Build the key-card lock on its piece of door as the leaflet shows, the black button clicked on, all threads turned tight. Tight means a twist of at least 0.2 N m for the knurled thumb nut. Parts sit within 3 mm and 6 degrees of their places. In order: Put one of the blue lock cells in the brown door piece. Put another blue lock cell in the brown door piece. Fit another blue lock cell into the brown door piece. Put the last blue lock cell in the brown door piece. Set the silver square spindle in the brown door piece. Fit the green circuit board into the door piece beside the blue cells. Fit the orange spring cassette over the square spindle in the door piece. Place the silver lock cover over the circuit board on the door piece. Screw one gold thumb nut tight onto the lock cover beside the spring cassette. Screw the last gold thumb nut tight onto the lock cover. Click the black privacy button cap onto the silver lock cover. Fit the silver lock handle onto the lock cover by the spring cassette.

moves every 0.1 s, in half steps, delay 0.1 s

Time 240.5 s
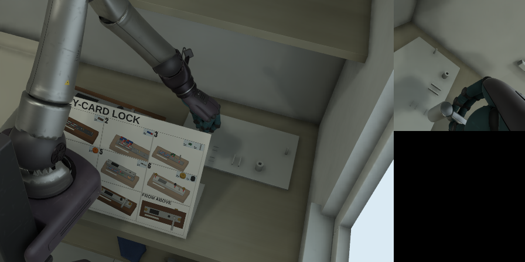C546 R524741488500600500596500471010t515534624i525559625m508559625r490542556l478541551e452619464

R372478526
R375478534496504503500
R377480543496504503500
R379480551496506503500e458494493
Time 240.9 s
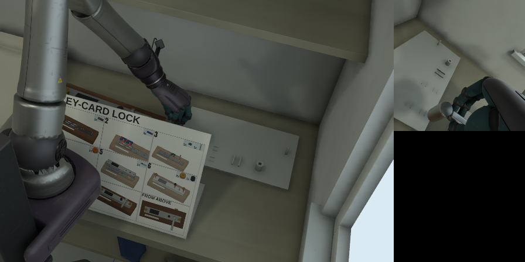C546 R504738492500600500595500469010t515534624i525559625m508559625r490542556l478541551e443615459

R382480554496506503500t505531486i496484493r499501499l500501499
R386480555496506503500
R395482550496506503500
R411488543
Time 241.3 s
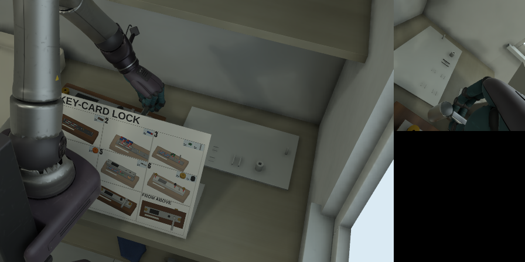C546 R485735500499600498594500466010t515534624i524559625m508558625r490543556l478542551e437614458

R433494532
R455500521497502501500
hold
hold
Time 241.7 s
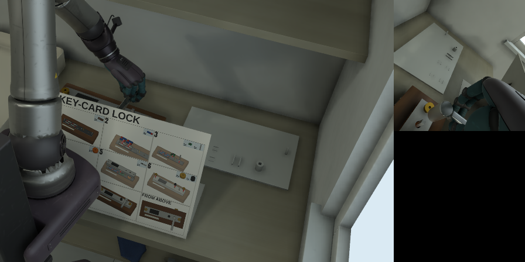C546 R473734507499600496593500464010t515534624i524559625m507558625r490543556l478542551e434615460

hold
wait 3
R502498496
R505498496
hold
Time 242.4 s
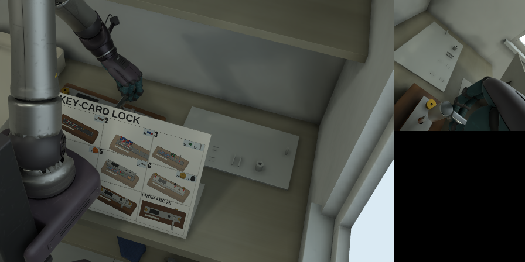C546 R472734507499600495593500464010t515534624i524559625m507558625r490543556l478542551e434615461

hold
hold
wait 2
R501502498
R501506498
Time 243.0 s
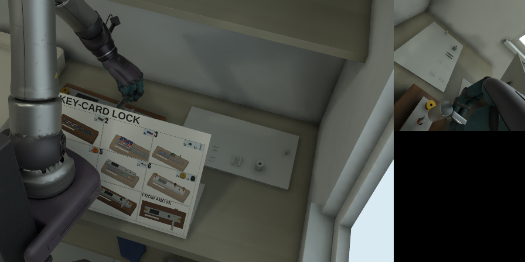C546 R473734507499600495593500464010t515534624i524559625m507558625r490543556l478542551e434615461

R501510498500498500500
R502512496
R502512496
R502514496500498500500
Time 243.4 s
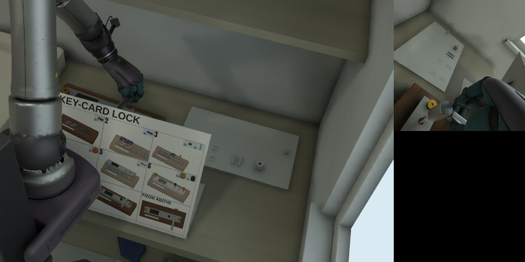C546 R473736507499600495593500465010t515534624i524559625m507558625r490543556l478542551e434616462

R502514496
R502514496
R499514497500498500500
R499514497
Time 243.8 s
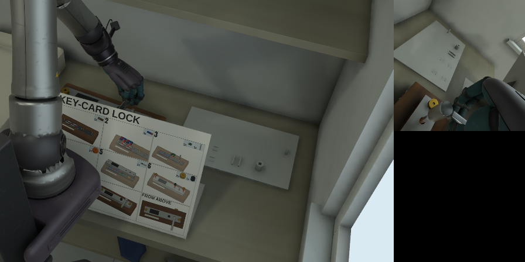C546 R473738507499600495594499465010t515534624i524559625m507558625r490543556l478542551e434617463

R499514497
R502514496498498499500
R502514496
R502514496m498483491
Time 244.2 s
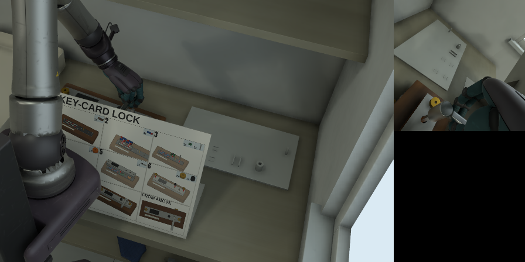C546 R473741507499600495594499466010t515534624i524559625m507558625r490543556l478542551e434618465

R501514498500498500500e492508514
R501514498
R501514498
R502512496
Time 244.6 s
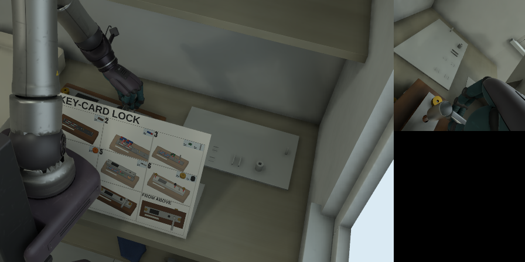C546 R473743507499600494594499467010t517533624i524558625m510558625r490543556l478542551e433619467

R501512498
R501514498i497485494m495483490
R501514498
R501498498
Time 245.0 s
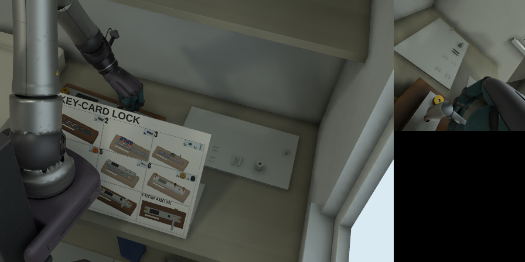C546 R473745507499600494594499467010t516533624i524558625m510558625r490543556l478542551e433620469

hold
hold
hold
hold
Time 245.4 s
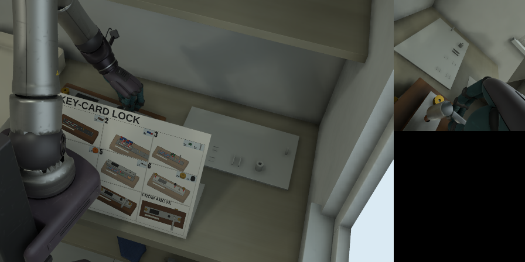C546 R473745507499600494594499467010t516533624i524558625m510558625r490543556l478542551e433620469

hold
R502496496
R502492496
R502488496
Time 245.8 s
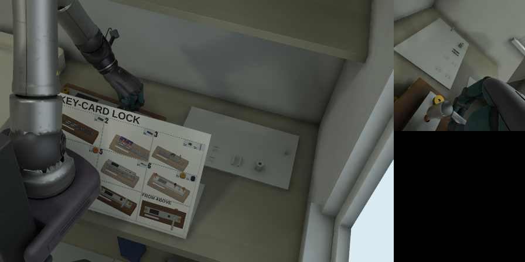C546 R473745507499600494594499467010t517533624i524558625m510558625r490543556l478542551e433620469

R501486498
R501486498t504532485i497486494m495482490
R501488498
R501490498
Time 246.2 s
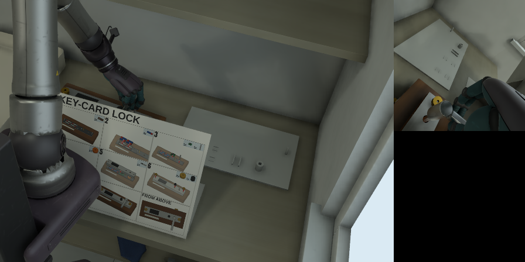C546 R473743507499600494594499467010t517533624i524559625m508558625r490543556l478542551e433619468

Rm497483491
hold
Ri498484494m500486493
Rt501532486m505491496
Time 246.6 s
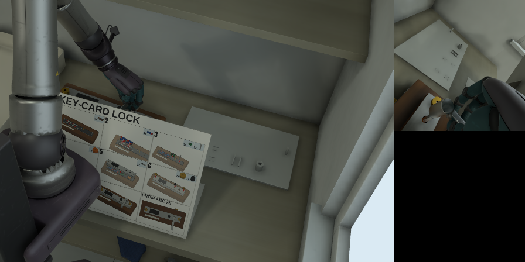C546 R473742507499600494594499467009t519534624i523560625m501555624r490543556l478542551e433619467

hold
Rt499531485m501488493
R499498497500504500500t498530486m499484491
R496498498499508502500
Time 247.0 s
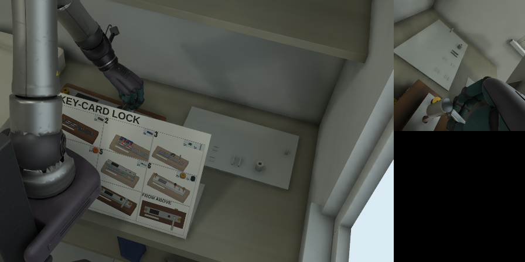C546 R473742507499600494594499467009t519535624i525560626m506558625r490543556l478542551e433619467

R494496499498514504500
R491496500498518504500
R491494500498520504500
R490494501498520504500t498530486m500485492
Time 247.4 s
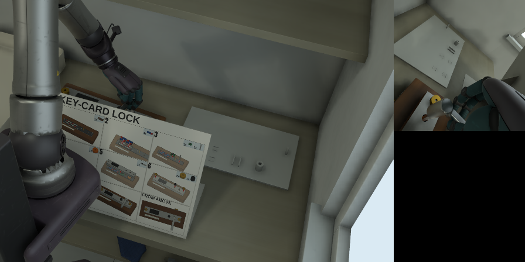C546 R472742507498600494592500460009t519535624i525560626m505558625r490543556l478542551e434619468

R493496501498516504500
R496496500498512504500
Rt498529486
hold
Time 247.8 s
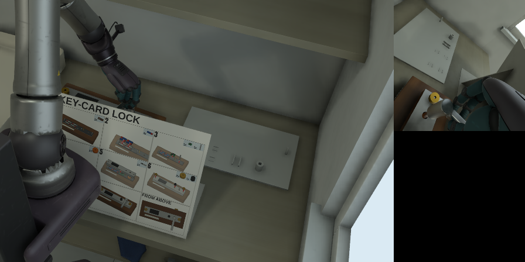C546 R470742508495600493588501453009t518534624i525560626m503558625r490543556l478542551e435620469

hold
hold
R502498496500498500500t498530487
R503498495498494499500
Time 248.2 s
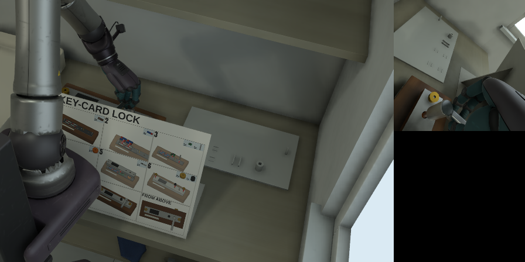C546 R470741508495600492588501452010t516534624i525559625m503558625r490543556l478542551e435620469

R507498492498490499500
R507498492498488499500
R507498492497488501500
R507498492497490501500
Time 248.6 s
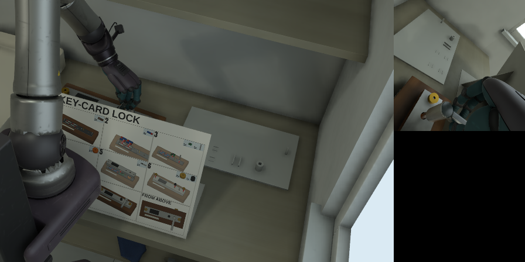C546 R471741507496600491590500456010t514533624i525558625m503558625r490543556l478542551e435620469

hold
R502496496500496500500
hold
R501498498
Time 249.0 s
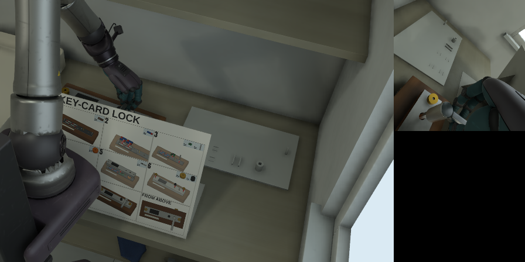C546 R472741507496599490591500459010t514533624i525558625m503559625r490543556l478542551e435619468

hold
hold
R504498497500498500500t500531486m502483491
R508498498500496500500
R508498498
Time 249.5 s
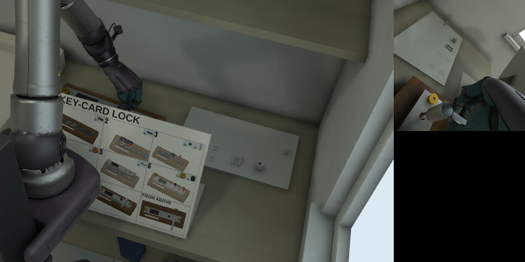C546 R472741507496599490592500460010t514533624i525558625m505559626r490543556l478542551e435619468

R508498498500496500500m496484491
R505498498
Rt507530487i497489495m496481490
R503498499500498500500
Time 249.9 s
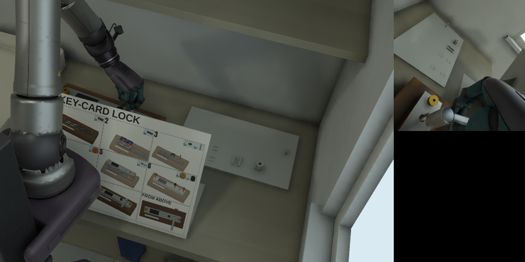C546 R473741507496599490592500462009t509534623i524555624m506561626r490543556l478542551e435619468

Rt509530487
hold
Rt510531486
hold
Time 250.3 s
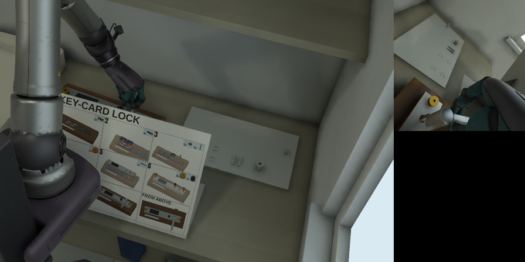C546 R473741507496599490593500463008t509534623i524555624m511560625r490543556l478542551e435619468

R502498496500498500500t511531486m494481490
R504500497499494497500
R504500497499490497500
R505502498498486495500i496485494
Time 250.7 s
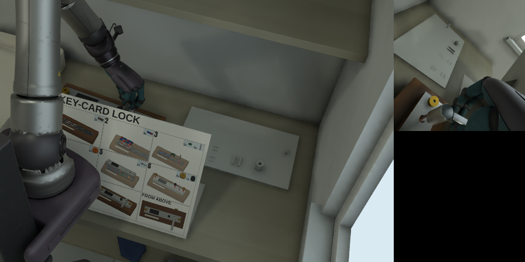C546 R473741507496599490593499464010t514533624i525558625m505559625r490543556l478542551e435619468

R505502498498486495500i496484493m501485492
R507502499498484495500
R507502499498484495500
R507504499498482495500
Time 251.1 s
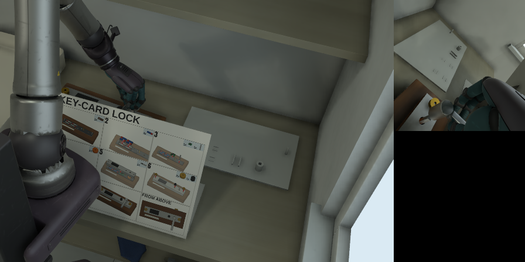C546 R474742507500599488595497470010t517533624i523559625m504557624r490543556l478542551e434620468

R507504499497484494500t503532486m501487493
R507504499497484494500e485504508
R507504499497484494500
R507504499498484495500
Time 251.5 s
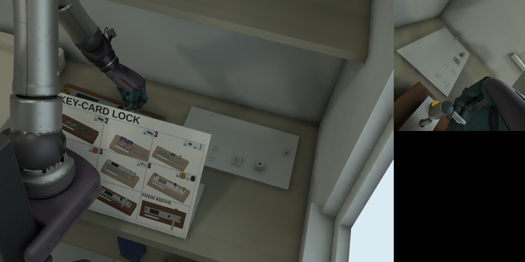C546 R475743507504599487598493479010t517533624i523559625m506557624r490543556l478542551e433620469

R507506499498486495500t502532485
R505508498500490496500
R503512499499492497500
R503514499
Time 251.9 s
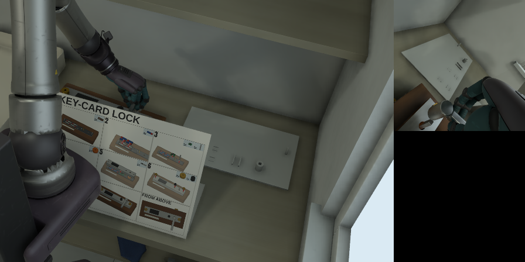C546 R476744508508599486599490487010t517533624i523559625m507557624r490543556l478542551e431621470

R501516498
R501496498500500500500
R499492497t502531486m498485492
hold
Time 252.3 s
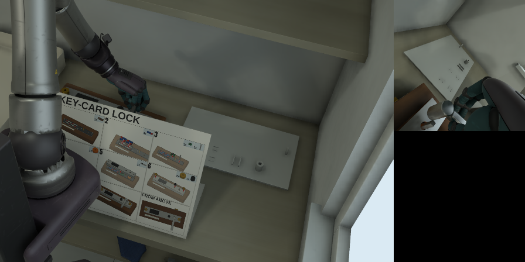C546 R477746508509599486599489489010t516534624i523559625m507558625r490543556l478542551e431622471

hold
hold
hold
R501494498
R501490498
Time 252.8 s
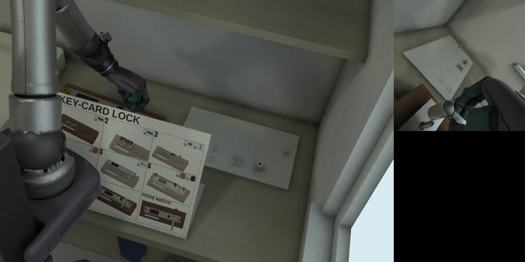C546 R476744508509599486599489489010t515534624i523559625m504558625r490543556l478542551e431621470

R501486498t501531486
R501484498
hold
hold
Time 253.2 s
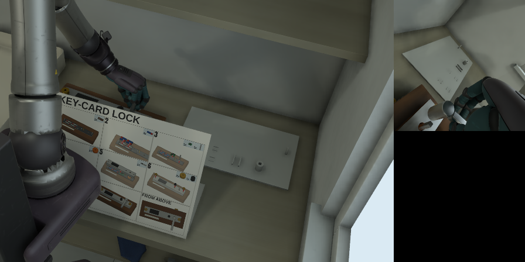C546 R477743508509599486599489489010t514534624i523559625m504558625r490543556l478542551e431620469

hold
hold
R497498496501504503500
R496496495501508503500
R493496496500514504500
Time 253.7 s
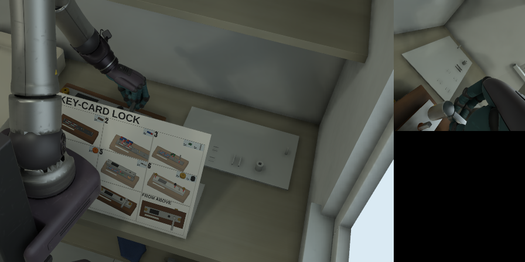C546 R476742508508599486599490488010t514534624i523559625m504558625r490543556l478542551e432620469

R490496497499518506500
R488496496498522508500
R486496497500522509500
R487496495500522509500
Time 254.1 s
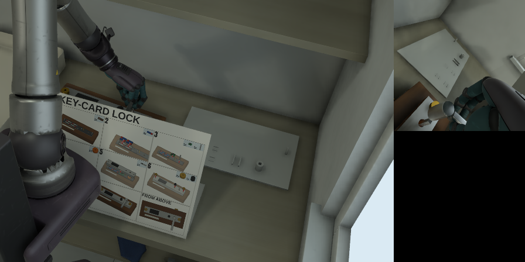C546 R475742507504599485597493478010t514534624i523559625m504558625r490543556l478542551e433620469

R488496498499518506500
R490498497499516506500
R495498497498512504500
Rt501531486
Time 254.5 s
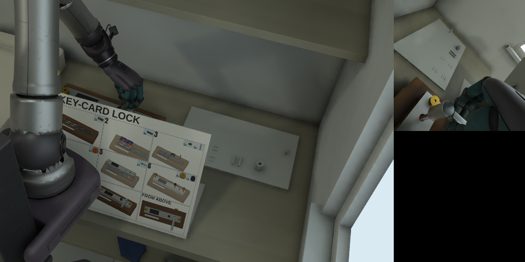C546 R472742507499599485595496469010t514534624i523559625m504558625r490543556l478542551e434620469

hold
R499498497
hold
hold
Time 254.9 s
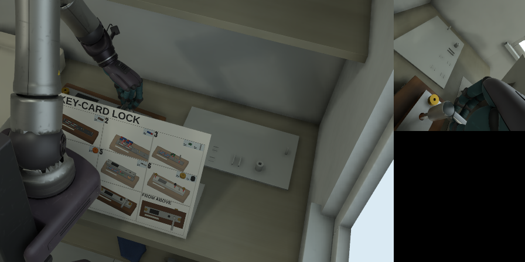C546 R472742507498599484594496467010t514534624i523559625m504558625r490543556l478542551e434621470

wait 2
R502500496502502501500
R502504496
R502508496502504501500
R502510496
R501512498
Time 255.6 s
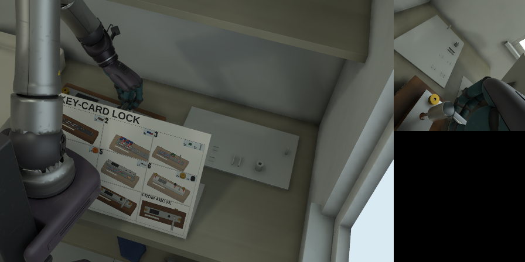C546 R472742507498599485594497466010t514534624i523559625m504558625r490543556l478542551e435621470

R501514498
R502514496
R502514496
R504514497501498498500
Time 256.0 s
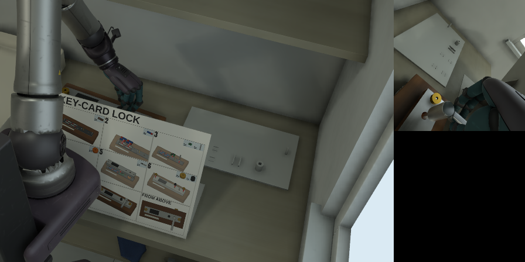C546 R472745507497599485594497465010t514534624i523559625m504558625r490543556l478542551e435622472

R504514497
R503514499t501530487i498483493m501484492
R501514498500498500500
R501514498
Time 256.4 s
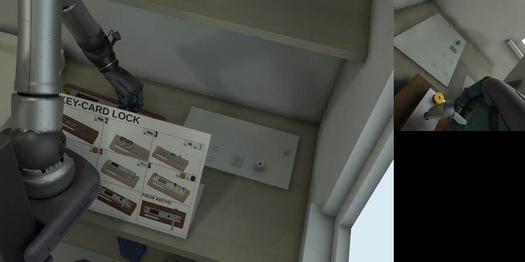C546 R472747507498599485594497466010t514534624i523559625m504558625r490543556l478542551e435623474

R501514498
R502514496500498500500
R501514498
R502514496e492508511
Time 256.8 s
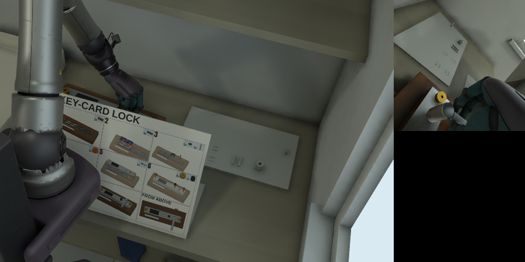C546 R473749507498599485594496466010t513533624i524558625m504558625r490543556l478542551e435625475

R501514498502498501500
R503512499
R503510499
R503508499500498500500
